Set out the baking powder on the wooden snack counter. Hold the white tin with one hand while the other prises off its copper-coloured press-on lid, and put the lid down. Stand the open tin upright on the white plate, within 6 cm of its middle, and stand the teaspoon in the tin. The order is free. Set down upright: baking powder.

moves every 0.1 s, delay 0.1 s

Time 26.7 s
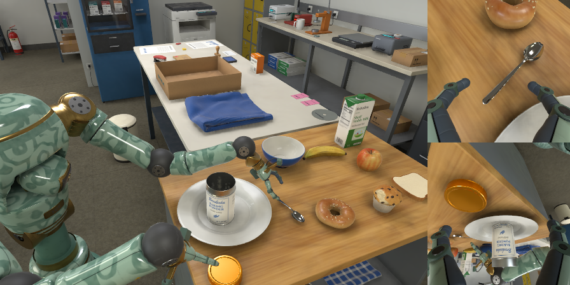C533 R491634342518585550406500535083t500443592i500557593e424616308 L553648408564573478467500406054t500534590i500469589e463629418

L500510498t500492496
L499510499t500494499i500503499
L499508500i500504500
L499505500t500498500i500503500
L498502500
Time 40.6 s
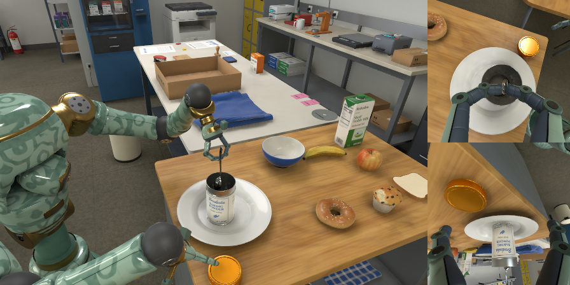C533 R491634342518585550406500535083t500443592i500557593e424616308 L509613392536580453421500439000t500511585i500501585e461620449

L499527496
L498521498
L498516499
L499508500
L499502500
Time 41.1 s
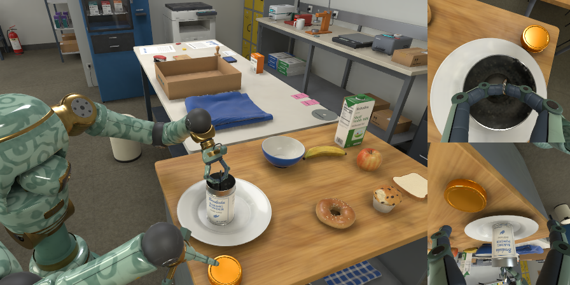C533 R491634342518585550406500535083t500443592i500557593e424616308 L509626390536580452421500439000t500511585i500500585e457625451

hold
hold
L498498500t500499499i500502499
L498497500i500501500
Lt500501500i500499500
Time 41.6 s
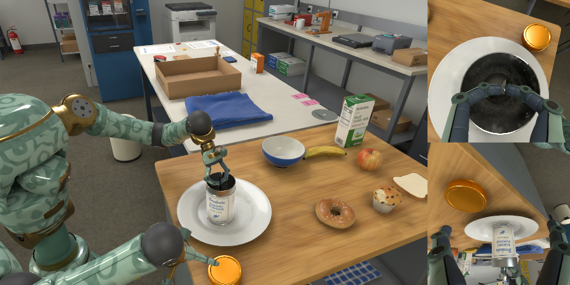C533 R491634342518585550406500535083t500443592i500557593e424616308 L509626391536580453421500439000t500511585i500500585e457625451

L499497499t500503500i500497500
Lt500505500i500495499
L498496500t500507500i500487500
L497489502t500501500i500489500
L495480504t500497499
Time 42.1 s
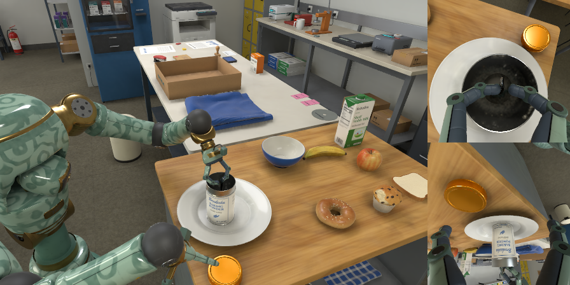C533 R491634342518585550406500535083t500443592i500557593e424616308 L509624391536580453421500439013t500517585i500493585e458624451

L490469510
L485460517t500498500
L481458523e502476517
L480462525e498472523
L483471520e496476521
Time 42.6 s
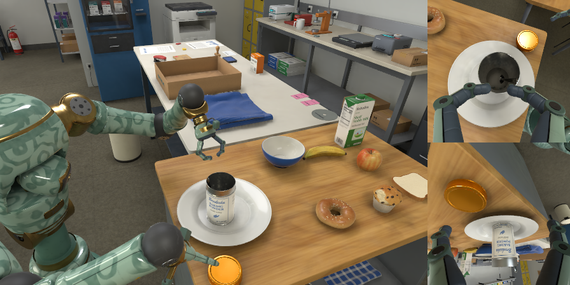C533 R491634342518585550406500535083t500443592i500557593e424616308 L502606399537580453421500439015t500514585i500487585e459613458

L489481512e496480516
L494490505e498490507
hold
hold
hold
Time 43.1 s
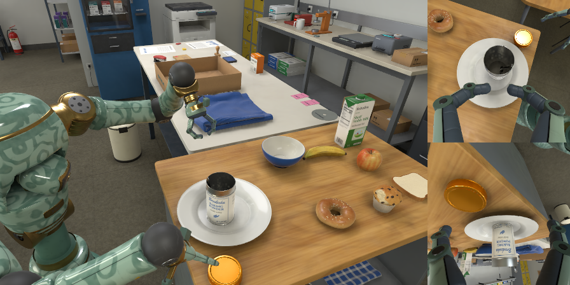C533 R491634342518585550406500535083t500443592i500557593e424615308 L498599404536580453421500439015t500514585i500487585e457608463

hold
hold
hold
hold
hold
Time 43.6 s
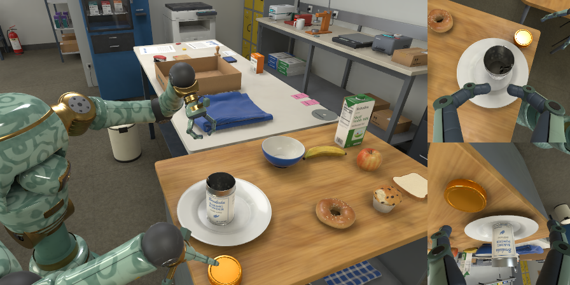C533 R491634342518585550406500535083t500443592i500557593e424616308 L498599404536580453421500439015t500514585i500487585e457608463

hold
hold
hold
hold
hold
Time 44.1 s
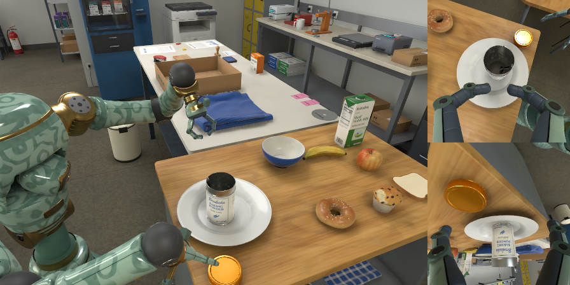C533 R491634342518585550406500535083t500443592i500557593e424616308 L498599404536580453421500439015t500514585i500487585e457608463

done
